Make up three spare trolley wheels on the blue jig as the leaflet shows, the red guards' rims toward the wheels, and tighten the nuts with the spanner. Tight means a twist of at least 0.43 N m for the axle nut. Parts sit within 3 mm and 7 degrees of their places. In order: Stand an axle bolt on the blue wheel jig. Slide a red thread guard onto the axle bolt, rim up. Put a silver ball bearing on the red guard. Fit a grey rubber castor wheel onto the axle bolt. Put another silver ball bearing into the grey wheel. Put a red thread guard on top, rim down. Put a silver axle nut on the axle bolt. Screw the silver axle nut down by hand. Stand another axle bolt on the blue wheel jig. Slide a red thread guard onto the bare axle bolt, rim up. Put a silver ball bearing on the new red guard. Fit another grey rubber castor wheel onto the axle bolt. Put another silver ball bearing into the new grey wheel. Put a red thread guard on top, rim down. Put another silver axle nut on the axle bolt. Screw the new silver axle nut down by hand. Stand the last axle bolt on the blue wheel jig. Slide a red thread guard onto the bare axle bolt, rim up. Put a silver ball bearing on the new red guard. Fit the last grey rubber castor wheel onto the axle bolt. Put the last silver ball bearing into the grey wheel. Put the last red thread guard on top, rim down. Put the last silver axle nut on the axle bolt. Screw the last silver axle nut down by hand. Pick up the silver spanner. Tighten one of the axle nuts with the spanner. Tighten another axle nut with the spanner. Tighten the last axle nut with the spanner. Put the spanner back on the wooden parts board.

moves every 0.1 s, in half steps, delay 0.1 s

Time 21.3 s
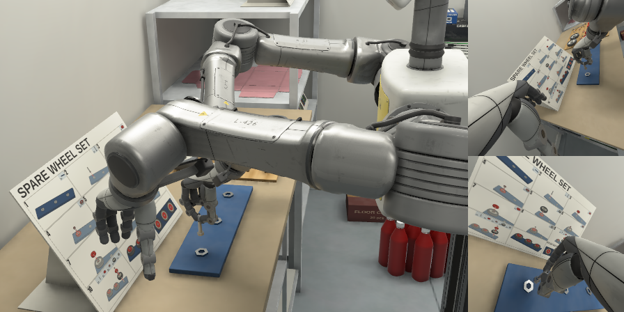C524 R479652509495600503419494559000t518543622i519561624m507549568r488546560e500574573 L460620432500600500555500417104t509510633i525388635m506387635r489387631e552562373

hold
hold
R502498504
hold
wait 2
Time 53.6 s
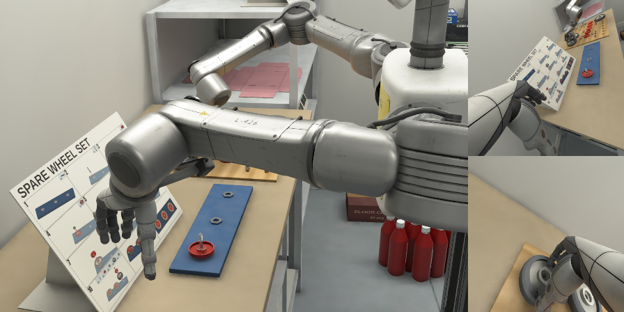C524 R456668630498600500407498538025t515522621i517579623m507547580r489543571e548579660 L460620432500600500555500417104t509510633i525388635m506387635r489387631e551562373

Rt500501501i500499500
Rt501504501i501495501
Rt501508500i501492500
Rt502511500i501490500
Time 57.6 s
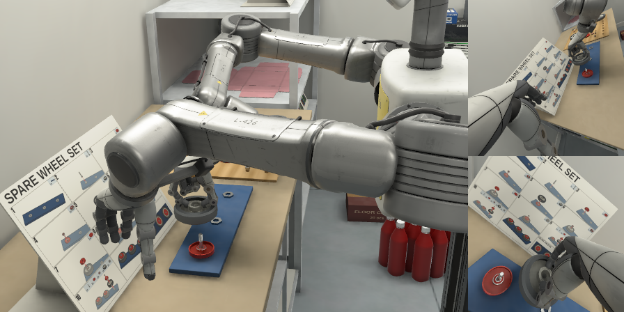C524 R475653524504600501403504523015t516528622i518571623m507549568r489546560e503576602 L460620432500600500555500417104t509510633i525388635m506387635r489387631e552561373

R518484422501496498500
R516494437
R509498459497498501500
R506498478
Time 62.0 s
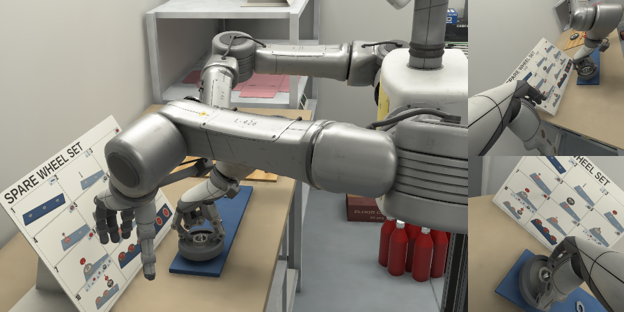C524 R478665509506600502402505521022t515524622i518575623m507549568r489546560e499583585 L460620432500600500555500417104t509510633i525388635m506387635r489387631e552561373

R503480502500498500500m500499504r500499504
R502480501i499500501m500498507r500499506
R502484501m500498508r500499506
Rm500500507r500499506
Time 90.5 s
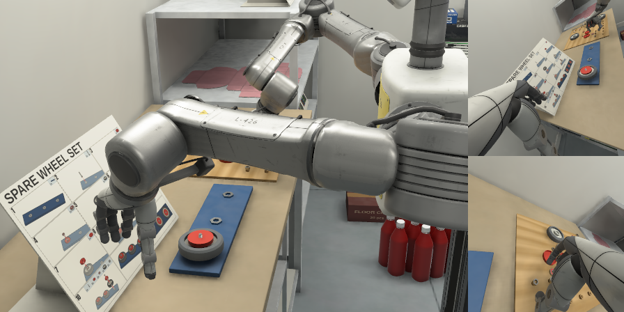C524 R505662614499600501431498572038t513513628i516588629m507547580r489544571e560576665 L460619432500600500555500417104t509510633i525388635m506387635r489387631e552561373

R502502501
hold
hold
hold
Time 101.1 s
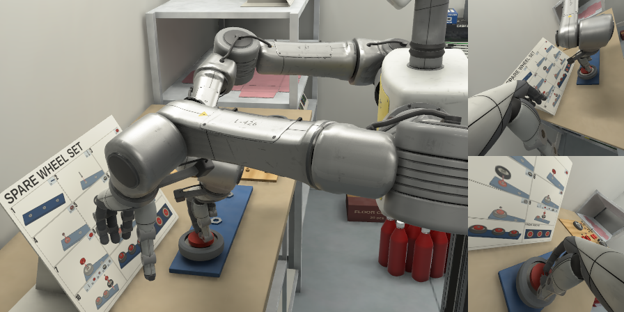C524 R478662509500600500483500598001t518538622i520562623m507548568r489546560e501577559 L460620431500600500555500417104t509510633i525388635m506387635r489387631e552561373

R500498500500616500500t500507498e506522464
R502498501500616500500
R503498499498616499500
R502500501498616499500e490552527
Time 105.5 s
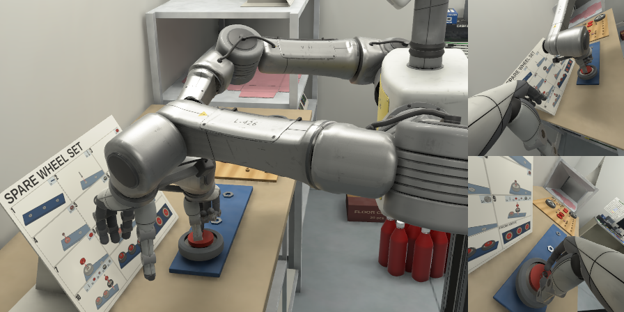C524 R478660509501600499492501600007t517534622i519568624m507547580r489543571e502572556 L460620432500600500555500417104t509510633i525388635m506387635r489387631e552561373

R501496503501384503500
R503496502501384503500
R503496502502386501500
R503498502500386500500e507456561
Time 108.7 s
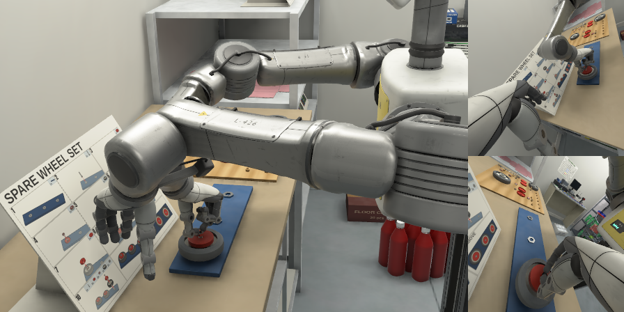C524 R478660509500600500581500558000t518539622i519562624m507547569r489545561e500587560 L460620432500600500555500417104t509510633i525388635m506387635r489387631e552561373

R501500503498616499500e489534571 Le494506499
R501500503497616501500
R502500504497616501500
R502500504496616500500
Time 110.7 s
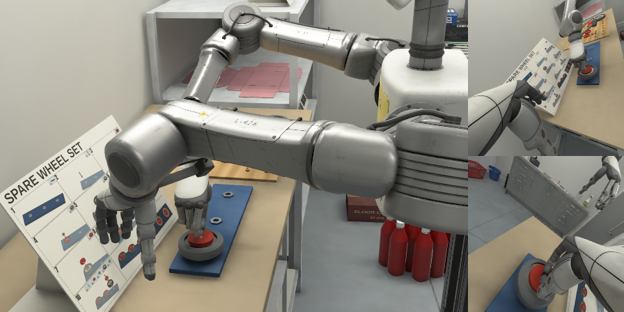C524 R478660509500600500484500401001t518539622i519563624m507548568r489545560e505571607 L460620432500600500555500417104t509510633i525388635m506387635r489387631e552562373

R502500501502450501500t500498500i500502500
R502498501502412501500t500497500i500503500
R502498501500390500500
R503498499498384499500m500500501r500500501
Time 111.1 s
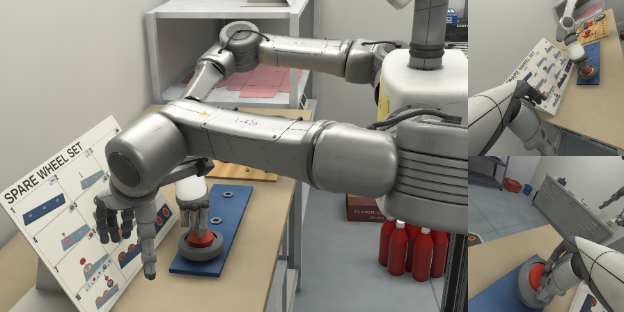C524 R477660509499600500535501406005t517536622i519566624m507548568r489545560e503587605 L460619432500600500555500417104t509510633i525388635m506387635r489387631e552562373

R504498498499384497500m500499503r500499503
R504498498501384498500m500499504r500499504
R504498498502384501500m500499506r500499506
R503498499503384502500m500500507r500499506
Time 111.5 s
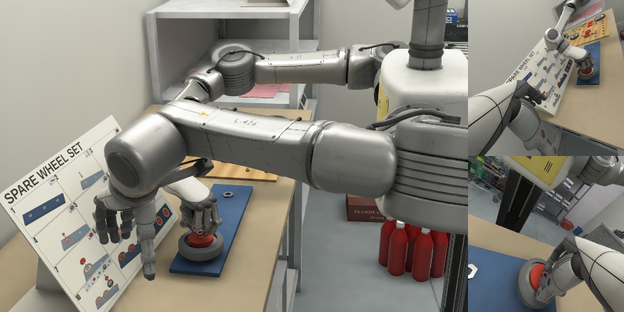C524 R478660509500600498592500462005t517535622i519566624m507547573r489544565e499593584 L460620431500600500555500417104t509510633i525388635m506387635r489387631e552562373

R503496499503384502500m500500506r500499505
R504496500504382500500m500500502r500500504
R504496500504384500500m500500502
R504496500503384502500m500500502
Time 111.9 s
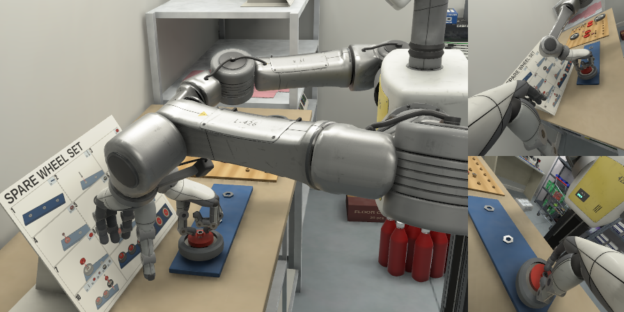C524 R478660509501600498591500541005t517535622i519566624m507547578r489544571e499590564 L460620431500600500555500417104t509510633i525388635m506387635r489387631e552562373

R503496502502384504500
R503496502502384504500
R503496502503384502500
R503498502503384502500
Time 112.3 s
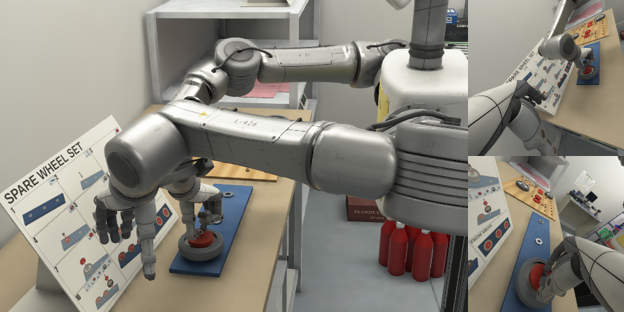C524 R478660509500600499532501595005t517535622i519566624m507547580r489544571e501580556 L460620432500600500555500417104t509510633i525388635m506387635r489387631e552562373

R502496501502384501500
R502496501502384501500e510432514
R503496502499384502500
R503496502499384502500
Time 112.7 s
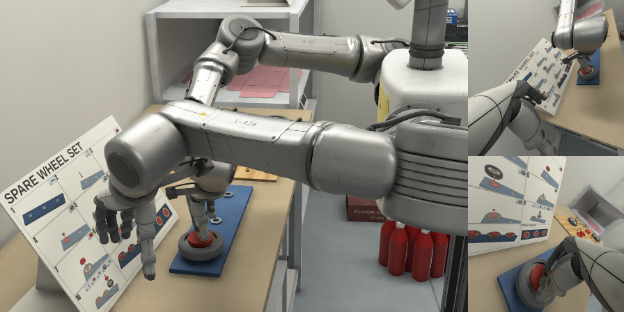C524 R478660509500600500453500588005t517535622i519566624m507547580r489544571e503567559 L460619431500600501555500417104t509510633i525388635m506387635r489387631e552561373

R502496504499386502500
R502496504500386500500
R503496502500386500500
R502498501499386502500
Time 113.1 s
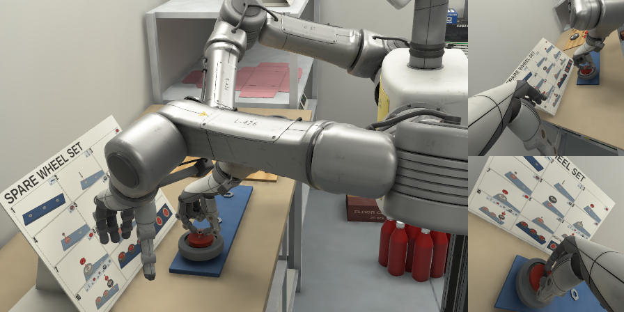C524 R478660509501600501403500525005t517535622i519566624m507547580r489544571e504558572 L460620432500600501555500417104t509510633i525388635m506387635r489387631e552561373

R501498503497386501500
R502498504497392501500e509488588
R502496504497430501500
hold
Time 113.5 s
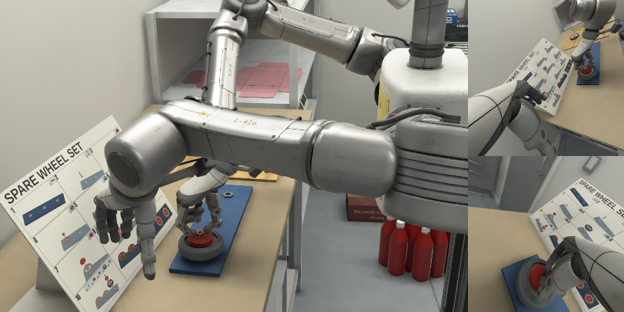C524 R478660509499600501410500457005t517535622i519566624m507547580r489544571e506555587 L460619432500600500555500417104t509510633i525388635m506387635r489387631e552561373

hold
hold
R501498503t500502500i499498500
R501498503498502499500t501505500i500495500
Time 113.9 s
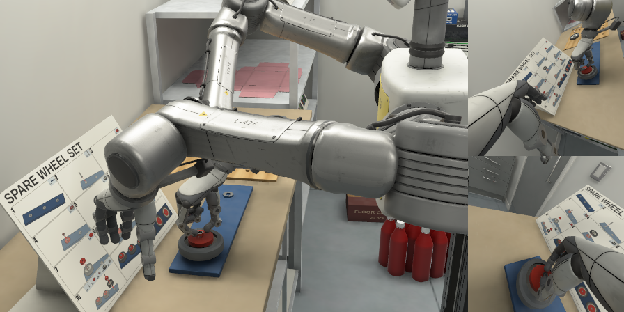C524 R478660509500600500410500456004t517536622i519566624m507547580r489544571e506555588 L460620431500600500555500417104t509510633i525388635m506387635r489387631e552561373

R501500503498504499500
R502500501500512500500t501505500i501495500
R503500502500548500500t500501499i500499499
R504500500500588500500t500504499i500496498m500501499r500500499
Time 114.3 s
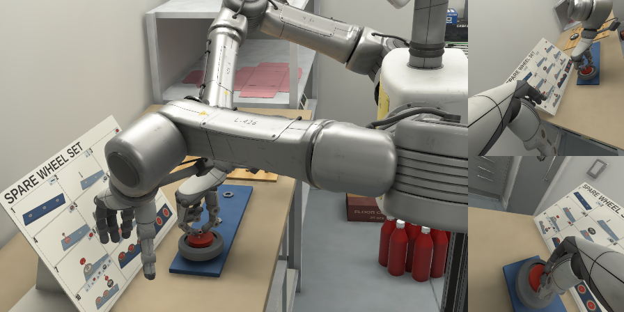C524 R478660509500600500405500469000t518539623i519562624m507546580r489544571e505555586 L460619432500600500555500417104t509510633i525388635m506387635r489387631e552561373

R503500499500612500500t501505498i501495497m500500497r500500497e490520407
R503500499502616501500m500500496
R503500499503616499500t500506498i501494498r500500497
R504500500503616499500t501507498i501493497m500500497r500500497
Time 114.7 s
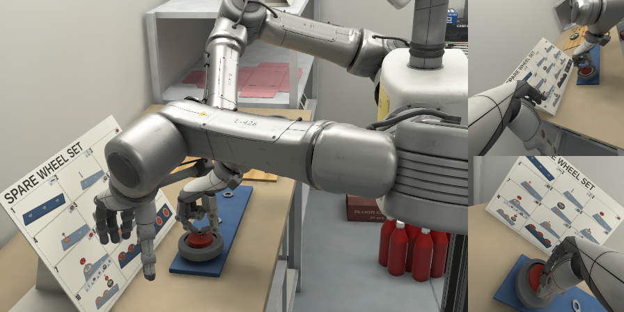C524 R478660509500600499411501546000t518539622i519562624m507547576r489544568e504560569 L460620431500600500555500417104t509510633i525388635m506387635r489387631e552561373

R504500500503618499500t501508497m500500497r500500497
R503502499503616499500
R503502499503616499500t501508497i501492496m500500497r500501497
R503500499500616500500
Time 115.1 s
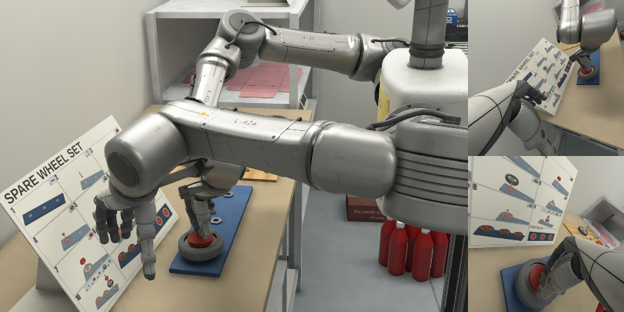C524 R478660509500600500473500596000t518539622i519562624m507547572r489544564e502570558 L460620432500600500555500417104t509510633i525388635m506387635r489387631e552561373

R502500501500616500500t501508497m500500497r500501497
R503502502500616500500e496552483
R503502502501616498500t501508497m500501498r500501498e497544493
R502500501500616500500
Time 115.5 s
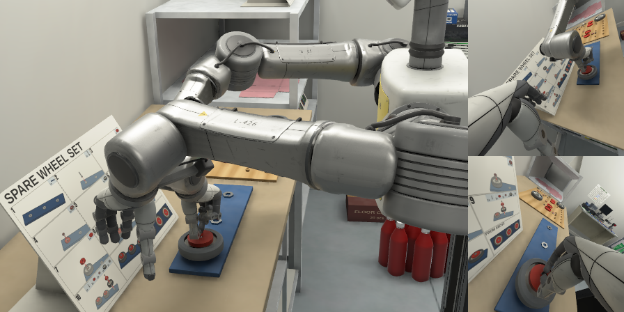C524 R478660509500600500551500586000t518539622i519562624m507547569r489545561e501580555 L460620432500600500555500417104t509510633i525388635m506387635r489387631e552561373

R499500502498618499500
R501500503498618499500t501508497m500501499r499501499
R501500503498616499500
R502502504498616499500
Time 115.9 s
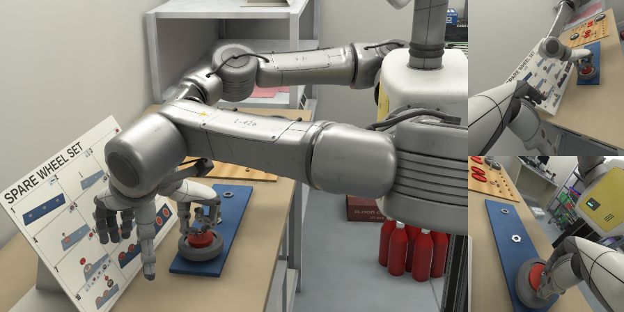C524 R478660509500600500598500521000t518539622i519562624m507549568r489547560e499589566 L460620432500600500555500417104t509510633i525388635m506387635r489387631e552561373

R502502504498616499500e497514604
R502500504498618499500
R502500504498618499500
R502500504497618501500
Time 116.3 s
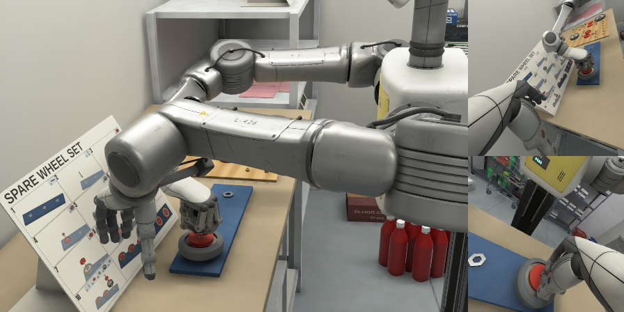C524 R478660509500600501582501443000t518539622i519562624m507549568r488547560e499589588 L460620432500600500555500417104t509510633i525388635m506387635r489387631e552561373

R502500504497616501500
R502500504496616500500
R502500504496616500500
R503500502496610500500
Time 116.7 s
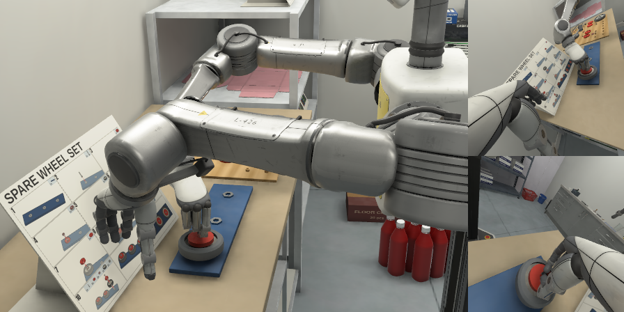C524 R477660509500600501514501401000t518539622i519562624m507549568r488547560e504579606 L460619432500600500555500417104t509510633i525388635m506387635r489387631e552561373

R505500503497570501500
R503500502497528501500
R502500504497506501500
hold
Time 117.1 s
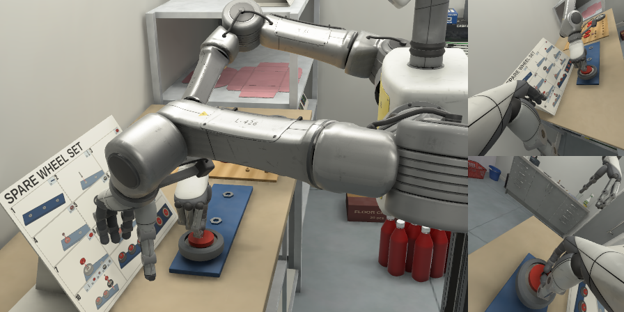C524 R477660509501600500483500401000t518539622i519562624m507549568r488547560e505569605 L460620431500600501555500417104t509510633i525388635m506387635r489387631e552561373

hold
hold
R503500499502498501500t501506498i501494498
Rt500502499i500498499
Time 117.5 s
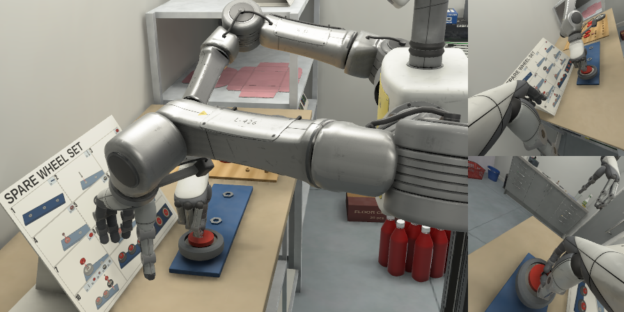C524 R478660509500600500483500401000t518539622i519562624m507549568r488547560e505569605 L460619432500600500555500417104t509510633i525388635m506387635r489387631e552561373

R502500501500496500500t500499500i500501500
R503500502500486500500
R503500502500450500500t500499500i500502500
R502500501500412500500t500498500
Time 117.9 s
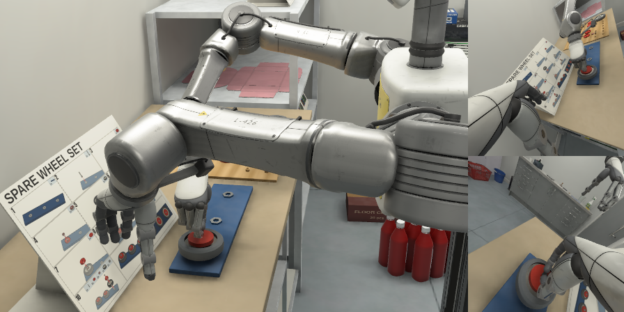C524 R478660509500600500498500400001t518539622i519563624m507549568r488547560e505575607 L460619432500600500555500417104t509510633i525388635m506387635r489387631e552561373

R499500502500390500500t500497500i500502500m500500501r500499501
R501498498500384500500m500499502r500499502
R504498498500384500500i500501500m500499502
R504498498501384498500i499501500
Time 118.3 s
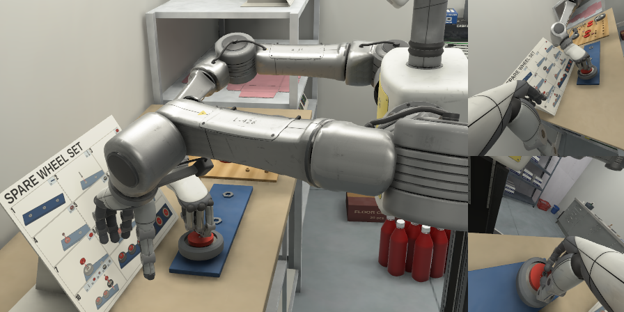C524 R477661509500600499570500428005t517536622i519565624m507548570r488546561e500590595 L460620432500600500555500417104t509510633i525388635m506387635r489387631e552561373

R503498499503384499500m500500502r500500502
R503496499502384501500m500499505r501498505
R504496500502384501500m500500506r501498507
R504496500503384502500m500500506
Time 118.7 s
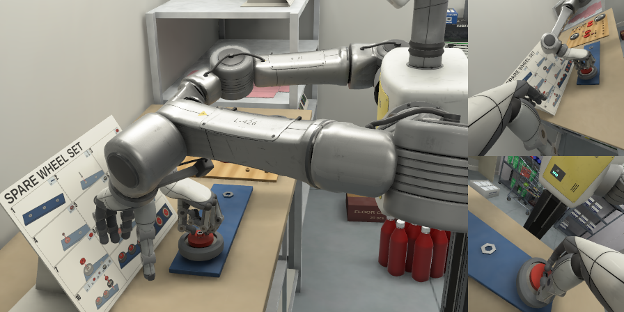C524 R477660509500600498600500502005t517536622i518566624m507547575r489544567e498591573 L460620432500600500555500417104t509510633i525388635m506387635r489387631e552561373

R506498499503384502500m500500505r500500504
R506498499503382502500i500499500m500500502
R504498500503382502500m499500502r500500502
R503496502503384502500e516442451
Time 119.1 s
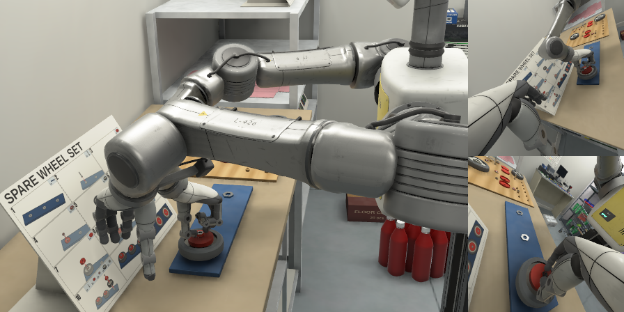C524 R478661509501600498567501574005t517536622i518566624m507547579r489544571e500584558 L460620431500600500555500417104t509510633i525388635m506387635r489387631e552561373

R503496502503384502500
R502496504502384504500m500500501
R502496504501384503500
R502496504500386500500
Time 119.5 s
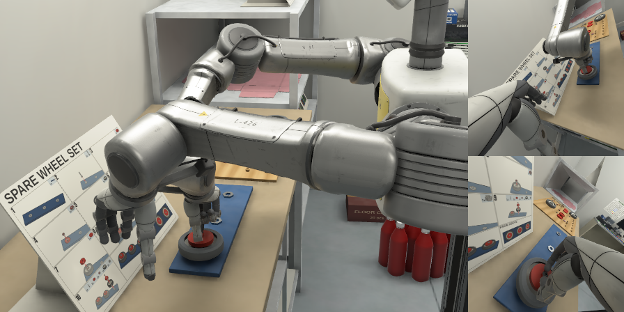C524 R478661509500600499491501600004t517536622i518566624m507547580r489544571e503571555 L460620431500600500555500417104t509510633i525388635m506387635r489387631e552561373

R502496501500386500500
R502496501501386503500
R503496502499386502500
R503496502499386502500
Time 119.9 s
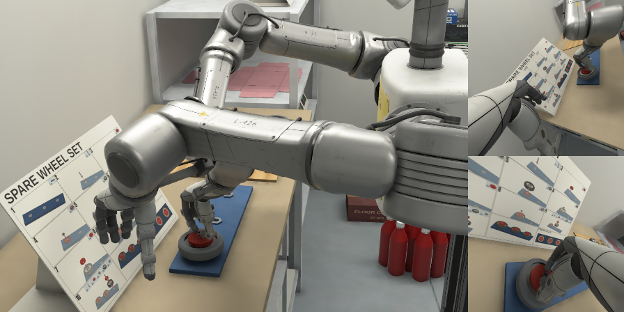C524 R478661509500600500422500562004t517536622i518566624m507547580r489544571e504560563 L460620432500600501555500417104t509510633i525388635m506387635r489387631e552561373

R503496502499386502500
R503498502499386502500e505476583
R501498503498386499500
R501498503498392499500e507488587
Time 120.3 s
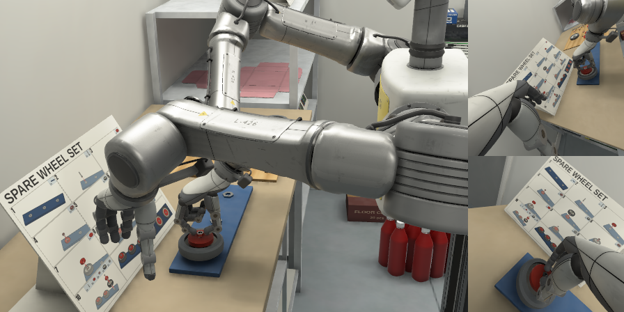C524 R478661509500600501401500486004t517536622i518566624m507547580r489544571e505554579 L460620432500600501555500417104t509510633i525388635m506387635r489387631e552562373

R501496503497430501500
hold
hold
R502498501498500499500
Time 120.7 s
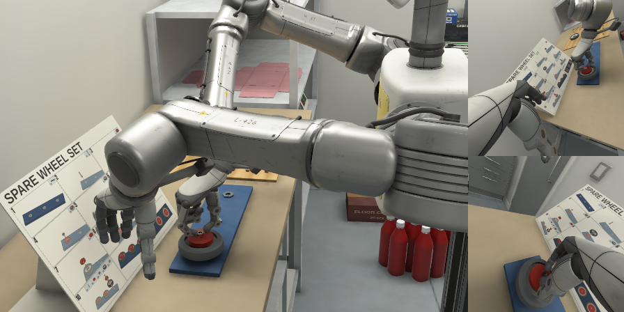C524 R478660509500600500410500456004t517536622i518566624m507547580r489544571e506553586 L460620432500600500555500417104t509510633i525388635m506387635r489387631e552561373

hold
hold
R503498502498502499500t500502500i500498500
Rt501505500i501495500
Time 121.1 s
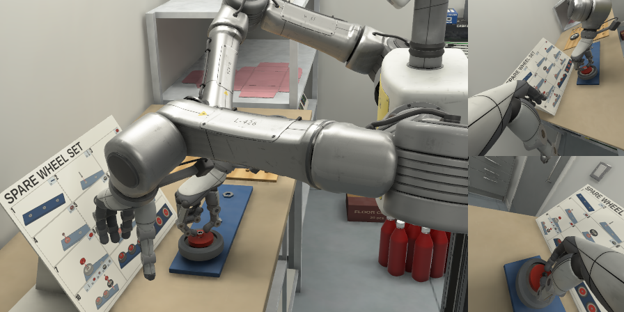C524 R478660509500600500410500456004t517536622i518566624m507547580r489544571e506553587 L460620432500600500555500417104t509510633i525388635m506387635r489387631e552561373

R502500501500504500500i501495500
R502500501500512500500t501505500i501495500
R503500502500550500500t500501500i500499499
R503500502500588500500t500504499i500496498m500500499r500500499e491514431
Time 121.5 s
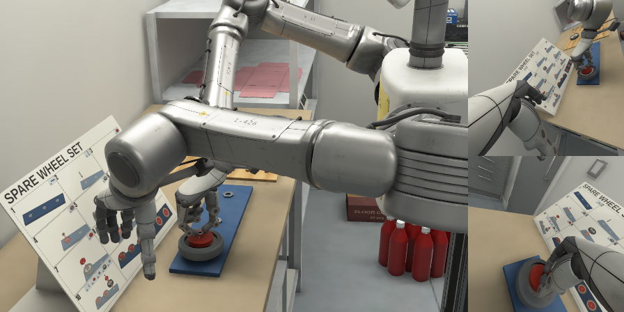C524 R478660509501600499405500469000t518539623i519562624m507547580r489544571e506554585 L460619432500600500555500417104t509510633i525388635m506387635r489387631e552561373

R503500499502610501500t500505498i500495497m500500497r500500497
R504500498502616501500m500500496
R503500499502618501500m500500496r500500497
R503500502503618499500t500506498i501494498m500500497r500500497
